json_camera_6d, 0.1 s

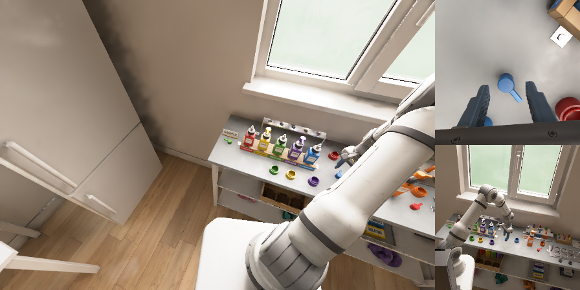R 576 121 794, -1 62 78, -33 -74 59, 45. Base. Camera 750, 0 -62 -79
{"arm": {"position": [0.576, 0.121, 0.794], "rotation": [-0.944, 0.252, -0.215, -0.331, -0.739, 0.586], "gripper": 0.045}, "base": [0.000, 0.000, 0.000]}

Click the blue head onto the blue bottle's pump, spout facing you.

{"arm": {"position": [0.580, 0.128, 0.799], "rotation": [-0.930, 0.286, -0.232, -0.368, -0.727, 0.580], "gripper": 0.045}, "base": [0.000, 0.000, 0.000]}
